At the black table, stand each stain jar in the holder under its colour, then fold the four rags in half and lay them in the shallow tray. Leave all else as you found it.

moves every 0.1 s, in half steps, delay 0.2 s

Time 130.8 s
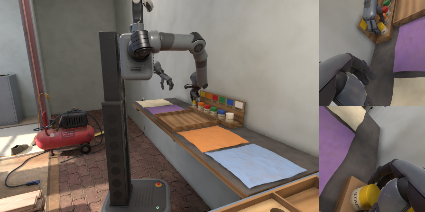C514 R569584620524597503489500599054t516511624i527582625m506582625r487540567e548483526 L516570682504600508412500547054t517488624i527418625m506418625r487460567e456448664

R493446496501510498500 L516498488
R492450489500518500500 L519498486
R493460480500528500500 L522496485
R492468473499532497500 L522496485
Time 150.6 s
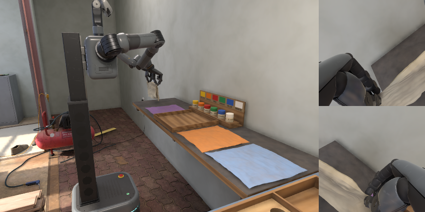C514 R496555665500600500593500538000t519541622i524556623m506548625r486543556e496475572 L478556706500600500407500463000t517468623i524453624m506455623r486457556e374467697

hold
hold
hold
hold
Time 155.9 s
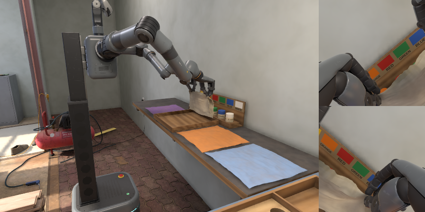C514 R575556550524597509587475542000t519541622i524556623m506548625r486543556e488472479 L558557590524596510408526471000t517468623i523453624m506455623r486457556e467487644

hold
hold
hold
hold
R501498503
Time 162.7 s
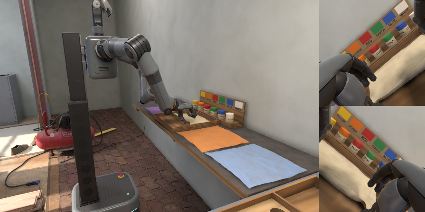C514 R544590536539591516581458540049t517514624i527580624m506580624r487540567e477490468 L526592577540590516414543472049t517486624i527420625m506420625r487460567e464510636

R485468503495500509500 L484470505495500509500e504470525
R485470506497500510500 L485470507495500509500
R486470508498500508500 L486470508498500508500
R492478507497500505500 L491476509499500506500
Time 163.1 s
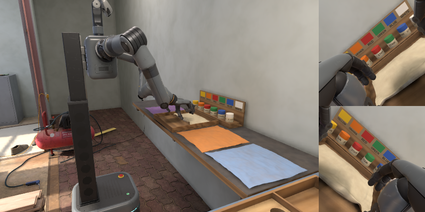C514 R540583535534593513584464541053t517512624i527582624m506582624r487540567e474483466 L522585577534593513411536471054t517489624i527418625m506418625r487460567e465505640

R495486504498500504500 L496484507498500504500
hold
hold
hold
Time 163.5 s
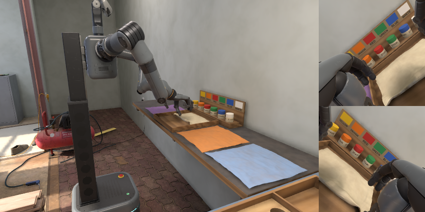C514 R538578537529595511585469542053t517512624i527582624m506582624r487540567e472479466 L520580579529595511410532470054t517489624i527418625m506418625r487460567e465501645

hold
R494496519499500502500t500502500i500498500m500498500 L493496517499500502500t500497500i500502500m500502500
R486492538499502506500t500506499r500500499 L484494537499500506500t500495500
R478490561497502510500t500502500r500499500 L478492561497498510500t500498500e488476560
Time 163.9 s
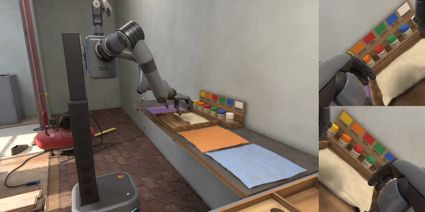C514 R538578537529595512585469542053t517512624i527582624m506582624r487540567e472478466 L520580579529595511410531470054t517489624i527418625m506418625r487460567e465501645

R472490576496502511500t500505500i500498500m500499500r500500499 L474490577493498512500t500495499i500503499m500503499e480470574
R469490581495502513500t500499500i500499500r500500501 L471490582493498512500t500501500i500501500m500501500e473468579
R469492581493502512500e547522530 L471492582495498513500t500501500e468470576
R469496581493502512500 L471496582495498513500m500499500e463468571
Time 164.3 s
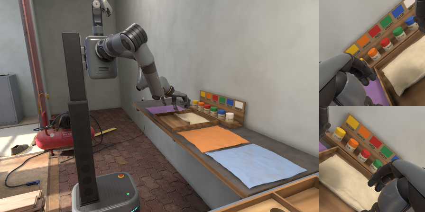C514 R534576548523597510588475541048t517515624i527580624m506580624r487540567e475481468 L515578590523597509408524469048t517485624i527421625m506420625r487460567e463497657

R469498581496504511500 L471498582496498511500
R469500581496504511500 L474500581497498510500
R473500583495502509500r500500499 L475502584497498510500e451476560
R477504583496502507500 L478504586498498508500e449474556
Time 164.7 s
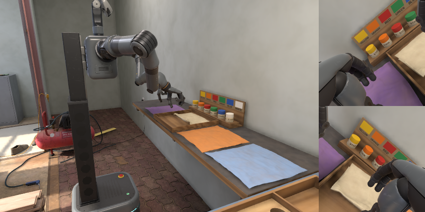C514 R527576566513599506590485540048t516515623i526579624m506580624r487540567e486487475 L509577608514599505407515466048t517486624i526421625m506420625r487460567e454490674

R479506584499502506500 L482506586498498508500e444478552
R482508583498502508500 L487510586498496508500e446482545
R487514582496504507500 L492514585496496507500e450480537
R499528577496502507500 L502530576496498507500
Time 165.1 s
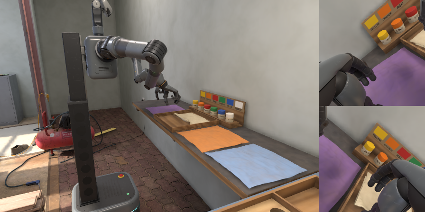C514 R521576585507600503592492539048t516515623i526579624m506580624r487540566e497496489 L503578627507600503407508465049t517486624i526421625m506420624r487460567e442485687

R509542567499500506500e522530572 L512542566498500508500
R514538544500500504500 L514538544499500506500
R510528524 L512526525
R504512509500500500500 L505512507
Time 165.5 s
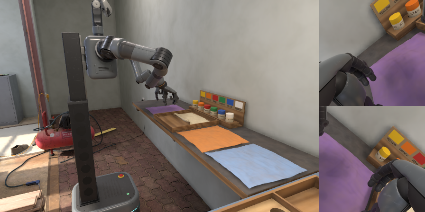C514 R520582602501600500593499538048t516515623i526579624m506580624r487540566e504503506 L503584643501600501407501463049t517486624i526421625m506420624r487460567e434484692

R500502500 L502502501
hold
hold
hold
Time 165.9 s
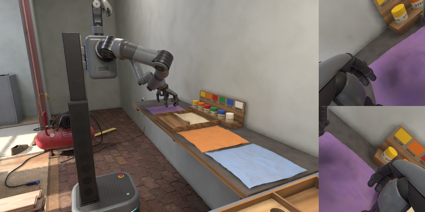C514 R521586605500600500593500537048t516515623i526579624m506580624r487540566e505506510 L505588647500600501407500463049t517486624i526421625m506420624r487460567e434485692

hold
hold
R499500497
hold
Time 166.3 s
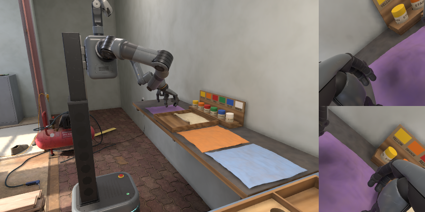C514 R521586605500600500593500537048t516515623i526579624m506580624r487540566e505506510 L505588647500600501407500463049t517486624i526421625m506420624r487460567e434485692

hold
hold
R501504498 L500504500
R503508499 L501508498499500502500
R504512497 L502514496
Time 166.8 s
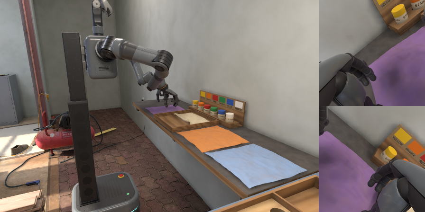C514 R521586604500600500593500537048t516515623i526579624m506580624r487540566e505506510 L505588647500600501407500463049t517486624i526421625m506420624r487460567e434485692

R505516496499500502500 L504516497
R506518494 L503518499
R505518496 L501518498498498499500
R504518497 L501518498
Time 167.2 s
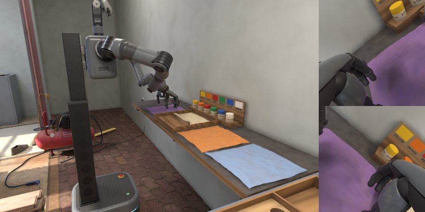C514 R522589604499600500593501537048t516515623i526579624m506580624r487540566e504507510 L505591646499600500407499463049t517486624i526421625m506420624r487460567e435487692

R501518498 L501518498499500502500
R500518500 L500520500
R500520500 L500520500
R500520500 L500518500e508512493
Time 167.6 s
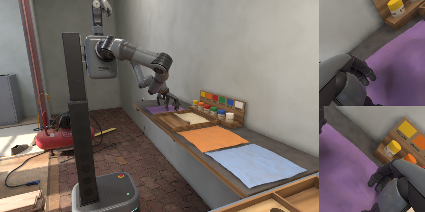C514 R523593603499600500593501537048t516515623i526579624m506580624r487540566e504509510 L506595646499600499407498462049t517486624i526421625m506420624r487460567e436490691

R498518499 L500518500e508510493
R500512500 L500514500
R500508500 L500508500
Li500499500
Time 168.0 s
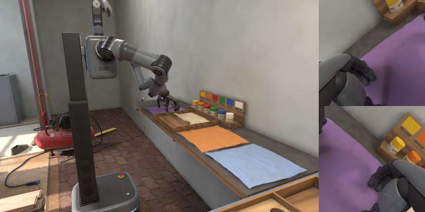C514 R523598603499600500593501537048t516515623i526579624m506580624r487540566e503511511 L506599646499600499407499462049t517486624i526421625m506420624r487460567e437493690

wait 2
Rt500505500i500495500m500495500 Lt500495500i500505500m500504500
R500504500
Lt500495500m500504500
Rt500504500i500495500m500495500 Lt500496500i499505500m500504500
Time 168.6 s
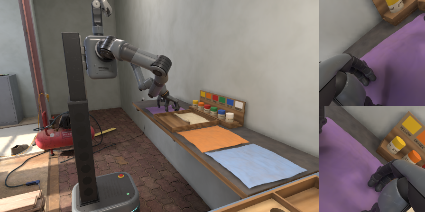C514 R523598603500600500593500537048t516515623i526579624m506580624r487540566e503512511 L506599646499600500407499462047t517485624i526422625m506421624r487460567e437494690

Rm500495500 Lt500496500i499506500m500504501
Rt500503500 Lt500496500m500504501
Rt500503500i500495500m500495500 Lt500496500i499507499m500505500
Rt500503500m500495500 Lt500496500i499507500m500506500
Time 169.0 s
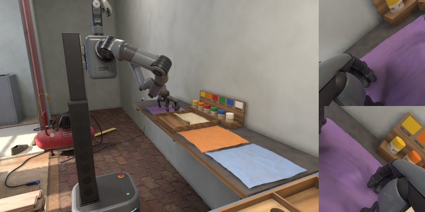C514 R523598603500600500593500537038t517520623i526576625m506574624r487540566e503512511 L506599646500600500407499462039t517480624i526424625m506426624r487460567e437494690

Rt500503500i500495500m500495500 Lt500496500i499506500m500501500
Rt500503500i500499500m500495500 Lt500496500
Rt500504500m500495500 L494506499t500496500i499506500
Rm500495500 Lt500496500i499506500
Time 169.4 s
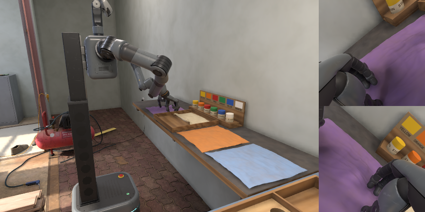C514 R523598603500600500593500537032t517524623i526575625m506569625r487540566e503512511 L506599646500600500407500462029t517476624i525433625m506427625r487460567e437494690

Rt500504500m500495500 Lt500496500i499506500
Rt500503500m500495500 Lt500495500i499507500
Rt500503500m500495500 Lt500495500i499508499
Rt500503500m500495500 Lt500495500i500503499
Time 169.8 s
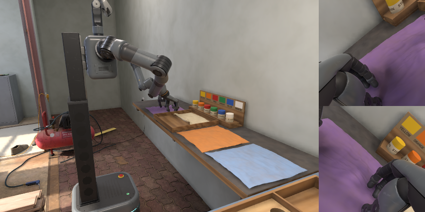C514 R523598603500600500593500537026t517527623i526576625m506563625r487540566e503512511 L506599646500600500407500462023t517471624i525437626m506426625r487460567e437494690

Rt500503500m500495500 Lt500495500
Rt500504500m500495500 Lt500495500
Rt500504500m500495500 Lt500495500i500502499
Rt500504500m500495500 Lt500495500
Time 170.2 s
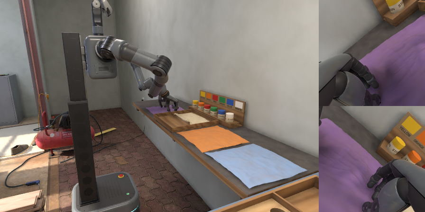C514 R523598603500600500593500537019t517531623i526576625m506557625r487540566e503512511 L506599646500600499407499462016t517466624i525439626m506427625r487460567e437494690

Rt500504500m500495500 Lt500495500
Rt500504500m500494500 Lt500495500
Rt500504500 Lt500494500
Rt500504500m500498499 Li500501500
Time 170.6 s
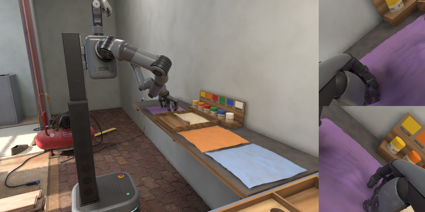C514 R523598603500600500593500537012t517535624i526576625m506552625r487540566e503512511 L506599646500600500407499462011t517461624i525440625m506426625r487460567e437494690

Rt500502500i500497500m500502499 Lt500493497i500504499m500505499r500500499
R498502499t500490500i499490500m500518498 L497502501t500498498i500501500m500503499
R498494499499500502500t500484500i499494500m500526498 L497496501500500500500t500514500i501489501m500498499r500501500
R498492499t500479500i500500499m500524500 L498492499t500528501i502480501m500491500r500500501
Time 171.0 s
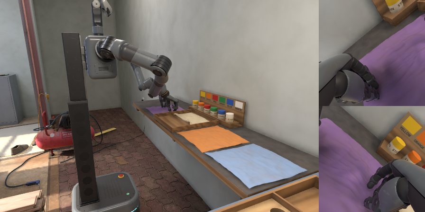C514 R523598603500600500593500537006t517539624i526575625m506550625r487540566e503512511 L506599646499600500407499462006t517456624i525442625m506426625r487460566e437494690

Rt500480500i501512500m500519501 Lt500531501i502477500m500489501
Rt500485500i501513500m500511501 L500496500t500523499m500492500
Ri501509500 Lt500512499
hold
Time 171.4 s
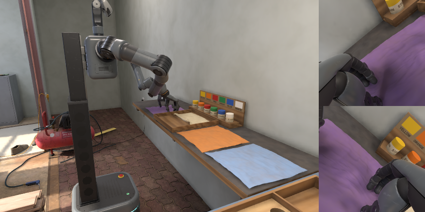C514 R523597603499600500593501537039t517520624i526574625m506577624r487540566e503511510 L505598646499600499407499463038t517477625i526425625m506420625r487460567e437493690

hold
Ri500501500
hold
hold
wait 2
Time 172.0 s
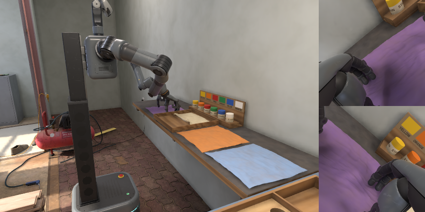C514 R523597603499600499593501537056t517511624i527583625m506583625r487540566e503511510 L506598646499600499407499463056t517489624i527417625m506417624r487460567e437493690

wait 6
L500502500
R500502500 L500504500
R499506502501500498500e502498505 L500506500501500498500
R499508502 L500506500
R500506500 L500506500
R498504499
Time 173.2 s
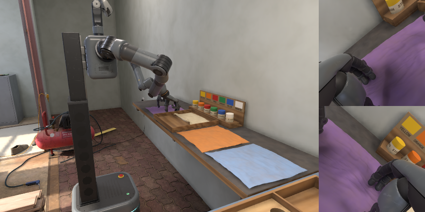C514 R523598603500600500593500537056t517511624i527583625m506583625r487540566e503511511 L506599646500600500407500462056t517489624i527417625m506417624r487460567e437494690

hold
Lm500500501
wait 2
Rt500505500i500495500m500495500 L500504500t500495500i500505500m500505500
R500504500
Lt500495500m500505500
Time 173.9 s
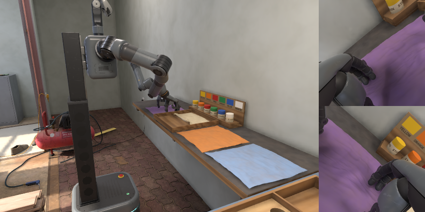C514 R523598603500600500593500537056t517511624i527583625m506584624r487540566e503511511 L506599646500600500407500462056t517489624i527417625m506417625r487460567e437494690

Rt500504500i500495500m500495500 Lt500495500i500505500m500505500
Rt500504500m500495500 Li500505500m500505500
Rm500495500 Li500505500m500505500
Rt500504500i500495500m500495500 Lt500496500i499506500m500505500
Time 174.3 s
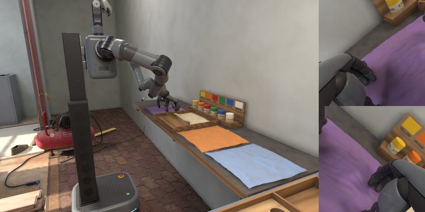C514 R523598603500600500593500537048t517515624i527581625m506578625r487540566e503511511 L506599646501600500407501463047t517485624i526424625m506419625r487460567e437494690

Rt500504500m500495500 Lt500496500i499505500m500505500
Rt500505500m500495500 Lt500496500i499506500m500501500
Rt500505500i500495500m500495500 Lt500495500i499506500
Rt500505500m500495500 Li499506500
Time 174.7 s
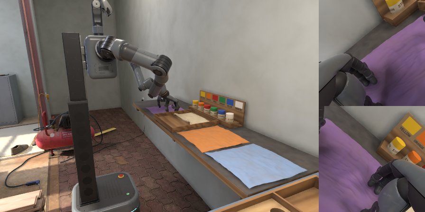C514 R523598603500600500593500537042t517517624i527580625m506572625r487540566e503511511 L506599646501600500407501463040t516482624i526430625m506421625r487460567e437494690

Rt500506500i499494500m500495500 Lt500495500i499506500
Rt500506499m500495500 Lt500494500i499506500m500501500
Rt500507499i499494499m500495500 L500506500i499506500
Rt501507499i500496499m500495500 Lt500493500i499506500
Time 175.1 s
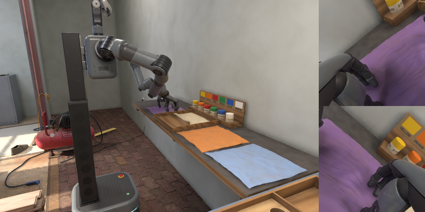C514 R523598603500600500593500537035t516520624i526578625m506566625r487540566e503511511 L506599646500600500407501463035t516480624i525437625m506420625r487460567e437494690

Ri500498499m500495500 Lt501498499i499507499
Rt500503500m500495500 Li499507499
Rt500503500m500494500 Li499506499
Rt500503500m500499499 Li500505500
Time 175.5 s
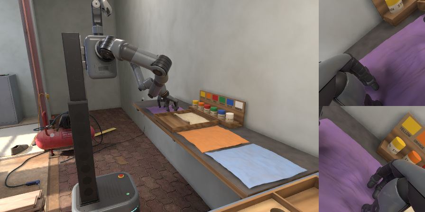C514 R523598603500600500593500537025t517527623i526576624m506562625r487540566e503511511 L506599646500600500407500462030t516479624i524445625m506419625r487460567e437494690

Rt500503500m500500499 Lt500499500i500504500
Rt500503500 Lt501494499i500502499m500503499
Rt500503500i500501500 Lt502480496i499508496m500510498r500500497
Rt500504500 Lt503467490i499514493m500517496
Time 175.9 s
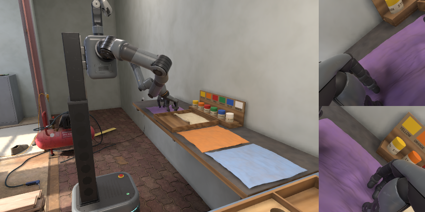C514 R523598603500600500593500537021t517530623i526576624m506560624r487540566e503511511 L506599646500600500407501463028t517479624i524450625m506420625r487460567e437494690

Lt504465487i499513493m500517495r500500497
Rt500504500 Lt504472488i499512493m500513496r500500497
Rt500505500 Lt505474489i499513493m500508498r500500497
Rt500505500 Lt505476490r500500497
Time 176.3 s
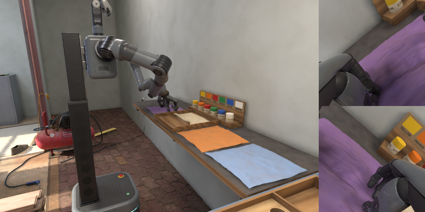C514 R523598603500600500593500537020t517532624i526577624m506561624r487540566e503511511 L506600646500600500407500463001t516463620i523456623m506437620r487460564e437495690

Rt500506499 Lt505476489m500503500r500500497
Rt501514496i500494500m500494498r500500499 Lt502503503i500498500m500495505r500500505
Rt503526489i499487498m500488495r500500497 Lt502502503m500496505
Rt505534483i499482496m500484492 Lt503501503m500498504r500500506
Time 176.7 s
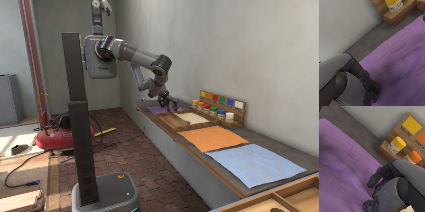C514 R522598603499600500593500538019t516533624i526576624m506561624r487540566e503511511 L505600646500600500407500463000t514459620i523454623m506442620r487460560e437494690

Rt504525486m500487493r500500497 Lt502497501m500502501
Rt502518490m500487494r500500497 Lt502496501m500503501
Rt502517491 L500500500t502495500i500501500m500504500
Ri499492498r500500497 Lt502494500m500505500
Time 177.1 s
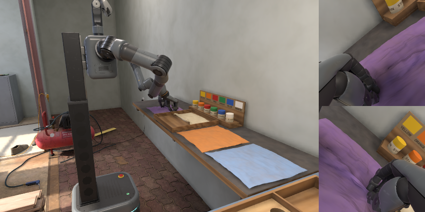C514 R523598603500600500593500537000t519551618i525564622m506555622r487540563e503512511 L506599646500600500407500463000t515462624i524451624m506440624r487460567e437494690

Rt502518490m500486493r500500497 Lt502493500m500506500
Ri499491498 L500502500t502493499i500499500
Rr500501498 Lt502489497i500503499m500505498
Rt502519489i499490497m500485493r500501498 Lt504476490i499511496m500511494r500500497
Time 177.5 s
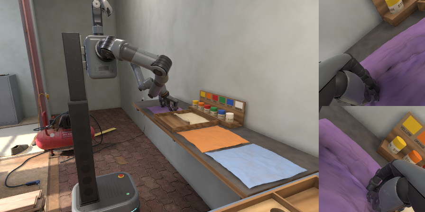C514 R523598603500600500593500537000t519551618i525564623m506555623r487540559e503511511 L506599646500600500407500463000t515460625i524451624m506442626r487460567e437494690

Rt502516492i499493498m500488495r500501499 Lt504478491i499510497m500510495
Rt499494503i501506502m500506501r500500502 L500506500t502501499i501491502m500493500r500500499
Rt498461507i502523503m500532503r500498506 Lt500532502i504461503m500472501r500500502
Rt498446505i503531501m500539502r500498507 L498506499t502548500i504455501m500459500
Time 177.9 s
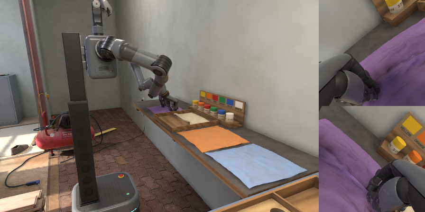C514 R523598603500600500593500537000t519551619i525564623m506555623r487541558e503511511 L506599646500600500407500463000t514457624i524451625m506443625r487460564e437494690

Rt498447501i503533499m500535500r500500506 Lt502551498i504453498m500460499
Rt499465496i503526496m500531496r500501504 Lt503542494i504463494m500470496
Rt499474495i501513498m500524496 Lt502527493i503470492m500481496
Rt498479495i500501500m500520496 Lt500505498i503473490m500497499
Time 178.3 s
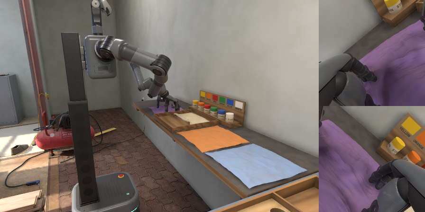C514 R523598603500600500593500537068t518507625i528595625m506589625r487540565e503511511 L505599645501600500407500463074t517501625i527418629m506403625r487460566e437494690

Rt498487496i500495502m500504500 Lt499492502i502479490m500506502
Rt499497499m500496502 Lt499489503i501488492m500509502
Rt500513504i499494502m500490504 Lt499492502i500497496m500509502
R498502499t501522505i499491501m500489502r500500497 Lt500494502i499510505m500509502
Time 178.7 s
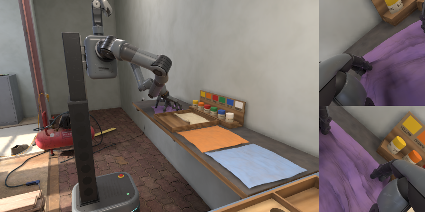C514 R523598603500600500593500537096t516483620i529601624m506608623r487541566e503511511 L506600646501600500407501463096t517510622i530387618m506395623r487460566e437495690

Rt501527505i499489502m500487502 Li499511506m500508501
R498504499t501526502i499489501m500486501r500500497 Lt500496501i499512506m500508501
Rt501518501i500494501m500491501r500500497 Li499508504m500507501
Rt500507500i500498500m500497500r500500497 Li499507503
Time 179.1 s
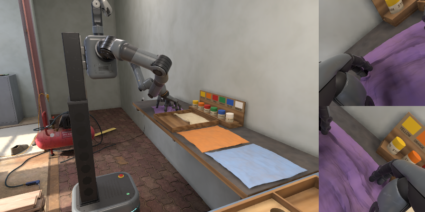C514 R523598603500600500593500537078t517501625i528592626m506599625r487541564e503511511 L506599646501600500407501463092t517506624i529395622m506400624r487460566e437495690

Rt500499499i500501499
Rt500497499i500502499m500500499r500500497 Li500505501
Rt500496499
Ri500500499m500499500r500501498
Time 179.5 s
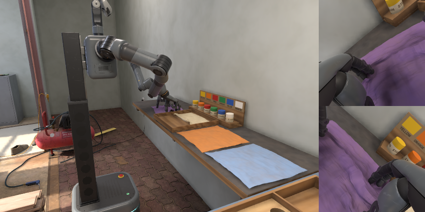C514 R523598603500600500593500537066t517509625i527589626m506595625r487541561e503511511 L506599646501600500407501463086t517504624i528402626m506402625r487460566e437495690

Rr500501500 Lt500499500i500500499
Rr500500502 Lm500503500
Ri500499500m500499500r500500503 Lt501500500i500499499
Rr500499503 Li500498500
Rr500500503 Li500498500
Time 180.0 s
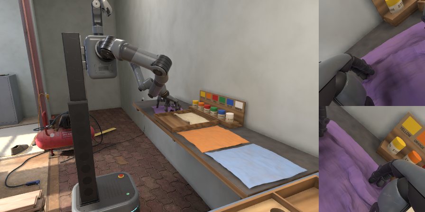C514 R523598603500600500593500537068t517507624i527589625m506594624r487541559e503511511 L506599646501600500407501463085t517504624i528404625m506402625r487460566e437495690

Lm500502500
Rr500500502
Rt500497499
Rr500499502 Lt500501500
Li500499500
